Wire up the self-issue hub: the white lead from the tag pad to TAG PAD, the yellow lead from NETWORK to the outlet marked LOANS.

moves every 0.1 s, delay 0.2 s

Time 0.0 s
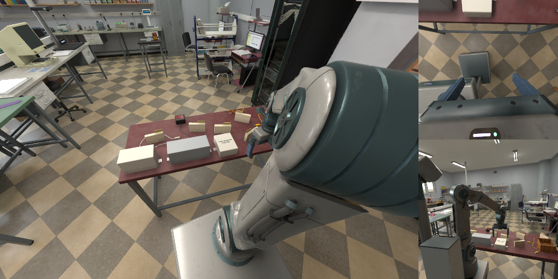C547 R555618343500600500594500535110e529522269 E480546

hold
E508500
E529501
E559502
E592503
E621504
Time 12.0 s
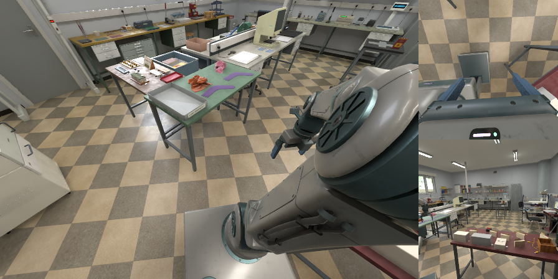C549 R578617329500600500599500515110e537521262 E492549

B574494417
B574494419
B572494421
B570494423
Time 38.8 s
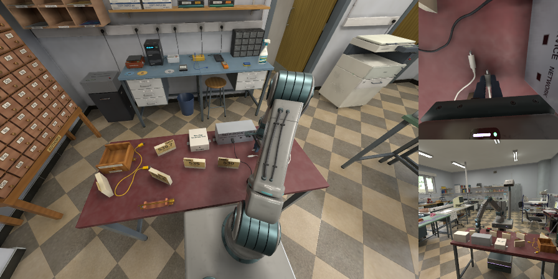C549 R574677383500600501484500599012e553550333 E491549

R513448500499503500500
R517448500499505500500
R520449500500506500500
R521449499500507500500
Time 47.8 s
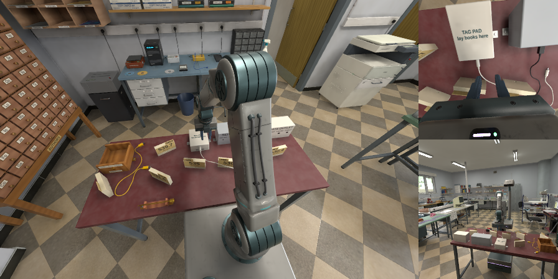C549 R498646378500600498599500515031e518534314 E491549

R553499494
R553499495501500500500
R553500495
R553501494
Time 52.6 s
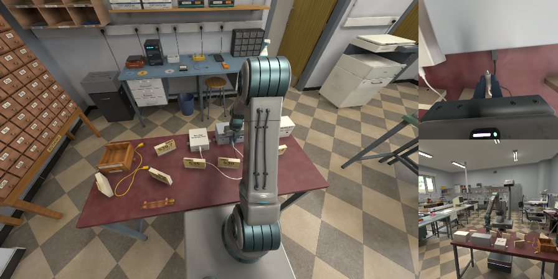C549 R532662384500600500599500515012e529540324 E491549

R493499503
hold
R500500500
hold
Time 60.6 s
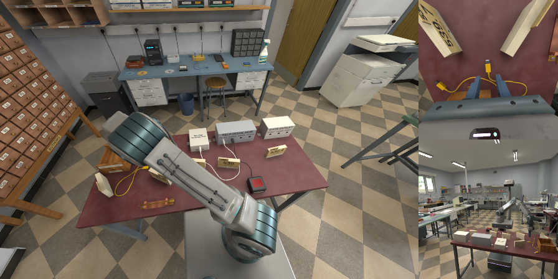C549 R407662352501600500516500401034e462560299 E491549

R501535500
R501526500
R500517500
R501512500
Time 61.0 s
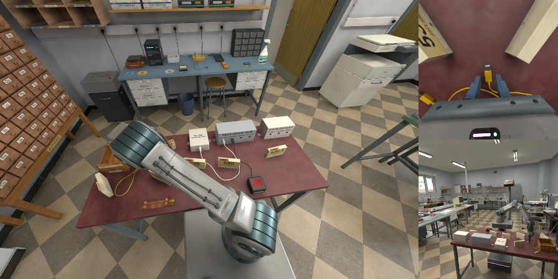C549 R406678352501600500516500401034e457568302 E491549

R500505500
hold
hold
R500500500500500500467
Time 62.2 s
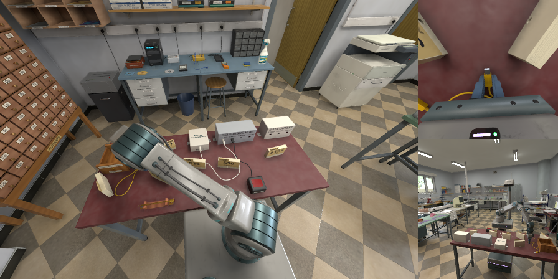C549 R406682352501600500516500401016e456571303 E491549

R501476500e500476499
R501473500e501474499
R500473500e501474499
R500475500e501476499
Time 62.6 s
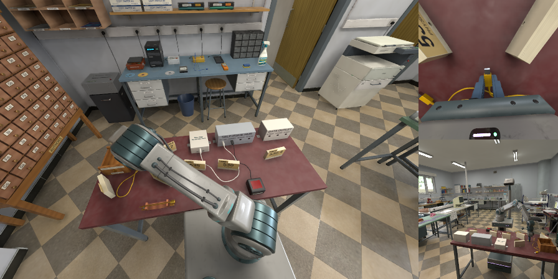C549 R406682352501600500516500401016e456571303 E491549

R500479500e500479500
R500486500e498484501
Re499492501
hold
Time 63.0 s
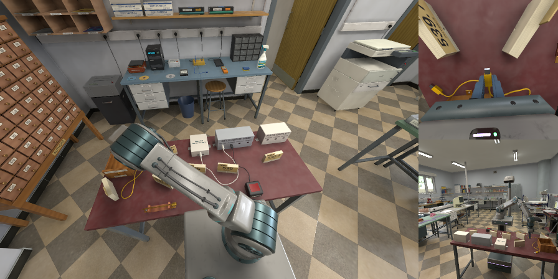C549 R406681352501600500516500401016e456571303 E491549

hold
hold
hold
R500494502501497499500
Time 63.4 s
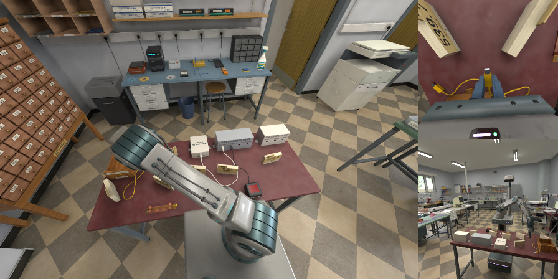C549 R406683352501600500516500401016e456572303 E491549

R499487504501493497500
R497475507502486495500
R496464511504479492500
R495452515506473490500
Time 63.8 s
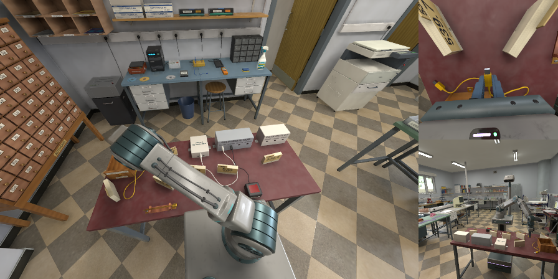C549 R406680353503600501520501402016e456571302 E491549

R494445518508468490500
R493441522509466490500
R491439524511466491500
R490438526512466492500
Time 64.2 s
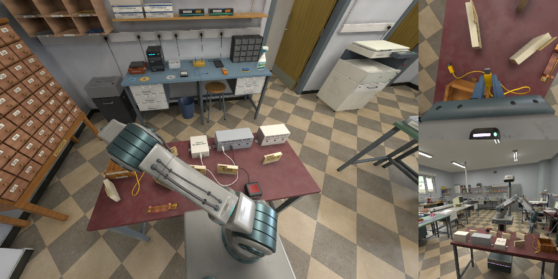C549 R404661359513598513555503417016e457567300 E491549

R489438527513466494500
R488437529513465496500
R486437530514465497500
R486437531514466499500
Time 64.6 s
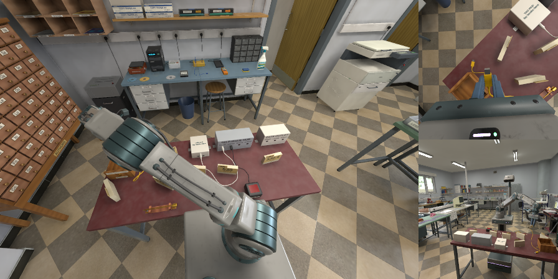C549 R400635369512592536589506455016e460560297 E491549

R486437531513467501500
R485437531513466502500
R484437531513466504500
R484436529513467506500
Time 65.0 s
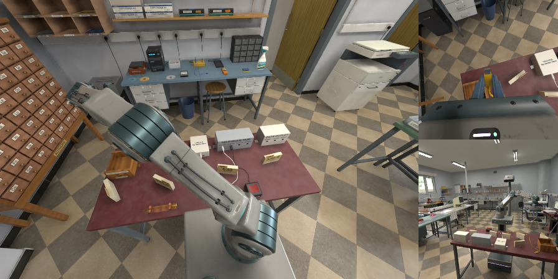C549 R394608382491583555600508504016e469551297 E491549

R486436526512470508500
R489441519510476509500
R492447514507483510500
R495452508506490511500
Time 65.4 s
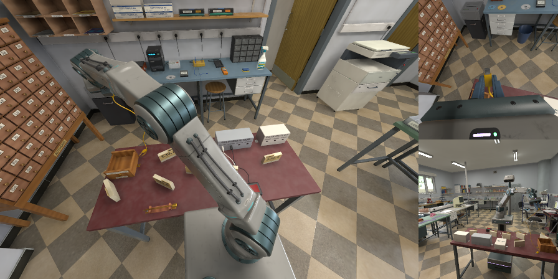C549 R388581394458571557586509551016e480546305 E491549

R497455505505494511500
R499456502505497511500
R500457501505500511500
R502457499505501511500
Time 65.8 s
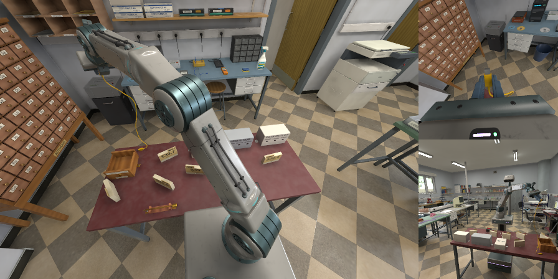C549 R385560398439557555573515566016e487544310 E491549

R503456498505501510500
R503456499506501509500
R502456500507502509500
R502458499508501508500
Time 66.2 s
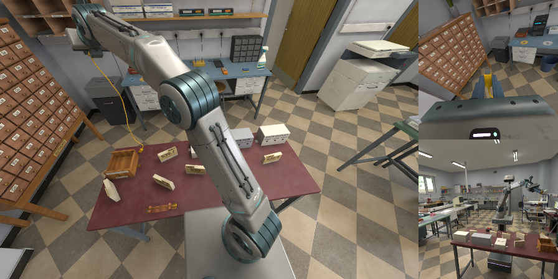C549 R386542398431543558571522567016e490541309 E491549

R502460498508501507500
R502469499506501505500
R501480500504500503500
R500491500
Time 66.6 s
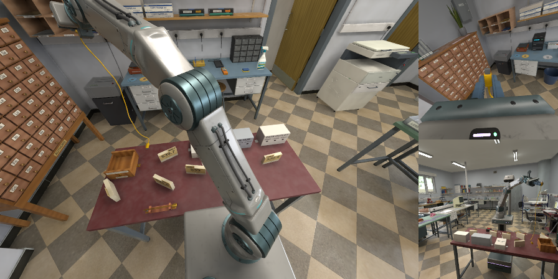C549 R387524397428529563569522569016e491539307 E491549

hold
hold
hold
hold
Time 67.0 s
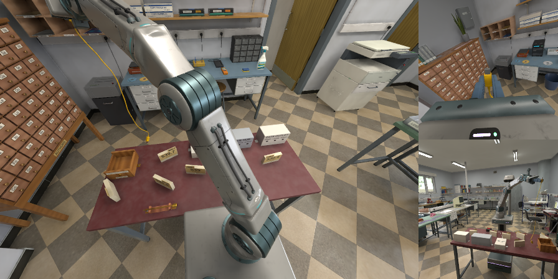C549 R387519397427524564569522569016e491540307 E491549

hold
hold
hold
hold
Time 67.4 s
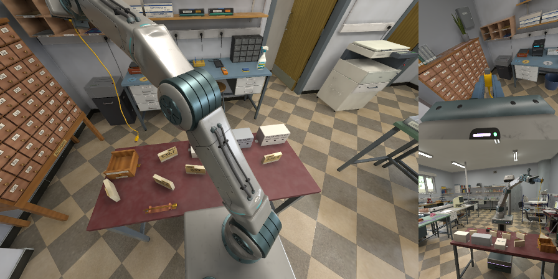C549 R387519397427524564569522569016e491540307 E491549

hold
hold
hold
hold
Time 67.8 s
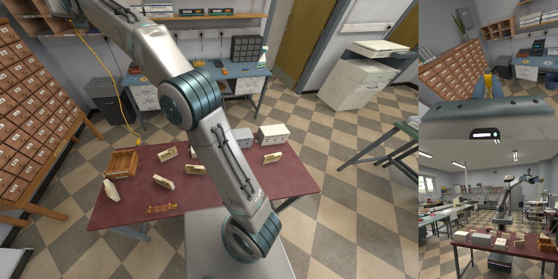C549 R387519397427525564569522569016e491540307 E491549

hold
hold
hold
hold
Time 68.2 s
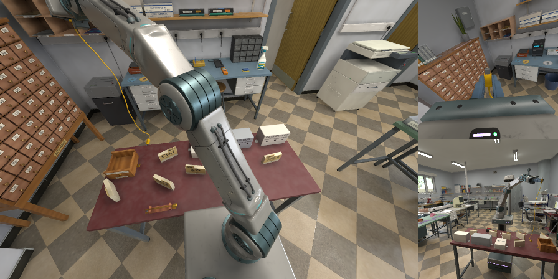C549 R387519397427525564569522569016e491540307 E491549

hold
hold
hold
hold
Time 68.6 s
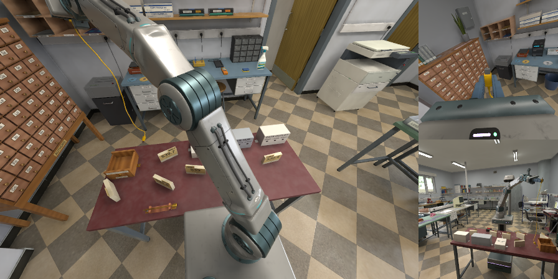C549 R387519397427525564569522569016e491540307 E491549

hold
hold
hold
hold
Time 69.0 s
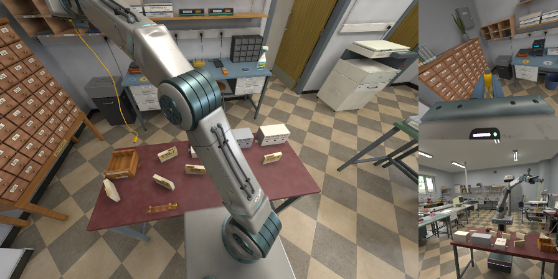C549 R387519397427525564569522569016e491540307 E491549

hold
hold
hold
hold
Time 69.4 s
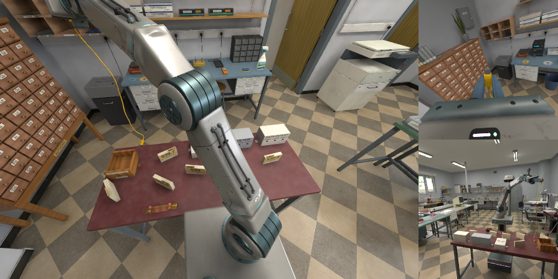C549 R387519397427525564569522569016e491540307 E491549

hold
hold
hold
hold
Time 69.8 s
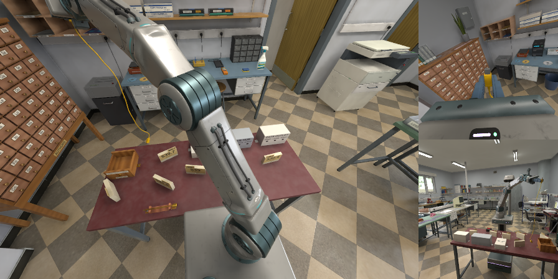C549 R387519397427525564569522569016e491540307 E491549

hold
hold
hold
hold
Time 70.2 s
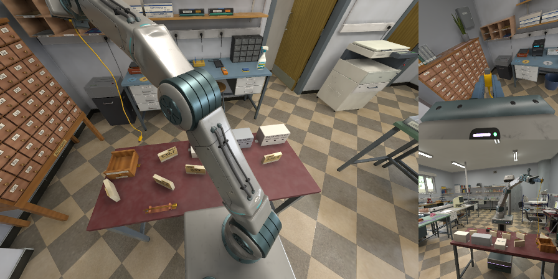C549 R387519397427525564569522569016e491540307 E491549

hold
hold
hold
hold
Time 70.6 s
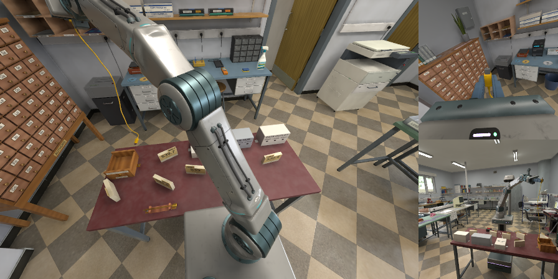C549 R387519397427525564569522569016e491540307 E491549

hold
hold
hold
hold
